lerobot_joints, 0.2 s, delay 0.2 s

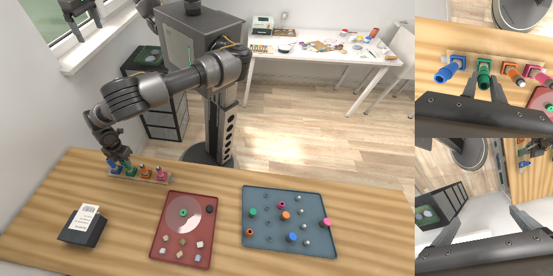R joints 159 25 -121 116 -74 54 -139, 390 -229 1351, 1 -9 -100, 79 61 -5, 110. L joints 97 0 -132 82 -49 12 -150, 543 70 905, -1 0 -100, -59 81 0, 27. Torso joints 824. Base. Camera 522 675 1646, -39 -50 -78, -78 63 -2
{"right_j1.pos": 158.6, "right_j2.pos": 25.1, "right_j3.pos": -121.4, "right_j4.pos": 116.1, "right_j5.pos": -73.9, "right_j6.pos": 54.2, "right_j7.pos": -138.7, "right_grip.pos": 100, "left_j1.pos": 96.6, "left_j2.pos": -0.2, "left_j3.pos": -132.3, "left_j4.pos": 81.7, "left_j5.pos": -48.7, "left_j6.pos": 12.4, "left_j7.pos": -150.0, "left_grip.pos": 25, "t1.pos": 823.9, "forward.pos": 0.0, "left.pos": 0.0, "turn_left.pos": 0.0}

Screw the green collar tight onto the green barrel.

{"right_j1.pos": 158.6, "right_j2.pos": 25.2, "right_j3.pos": -121.4, "right_j4.pos": 116.2, "right_j5.pos": -73.9, "right_j6.pos": 54.2, "right_j7.pos": -138.6, "right_grip.pos": 100, "left_j1.pos": 96.4, "left_j2.pos": -0.3, "left_j3.pos": -132.3, "left_j4.pos": 81.5, "left_j5.pos": -48.8, "left_j6.pos": 12.4, "left_j7.pos": -149.6, "left_grip.pos": 38, "t1.pos": 823.9, "forward.pos": 0.1, "left.pos": 0.0, "turn_left.pos": 0.0}
